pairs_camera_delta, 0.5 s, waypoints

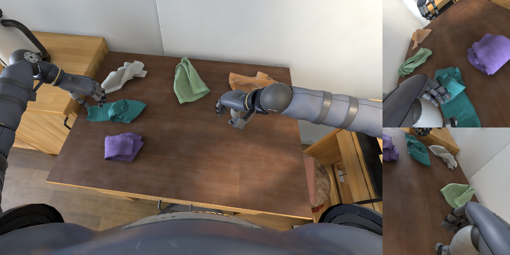R 121 -36 646, 0 47 88, -67 -66 35, 30, tips 15 25 125, 21 69 126, 4 69 126, -12 70 122, -27 72 109. L -370 -88 706, -2 48 88, -100 8 -6, 32, tips 15 -23 125, 21 -70 125, 4 -71 125, -13 -71 122, -27 -73 110. Base. Head 0 62. Camera 1456, 0 -47 -88

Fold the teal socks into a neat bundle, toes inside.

R: position x=+0 y=+0 z=+0 grip=-1 thumb thumb_x=+0 thumb_y=+0 thumb_z=+0 index index_x=+0 index_y=+0 index_z=+0 middle middle_x=+0 middle_y=+0 middle_z=+0 ring ring_x=+0 ring_y=+0 ring_z=+0 little little_x=+0 little_y=+0 little_z=+0 | L: position x=-26 y=+20 z=+36 rotation rx=+0.3 ry=+2.1 rz=-2.7 grip=-1 thumb thumb_x=+0 thumb_y=+0 thumb_z=+0 index index_x=+0 index_y=+0 index_z=+0 middle middle_x=+0 middle_y=+0 middle_z=+0 ring ring_x=+0 ring_y=+0 ring_z=+0 little little_x=+0 little_y=+0 little_z=+0
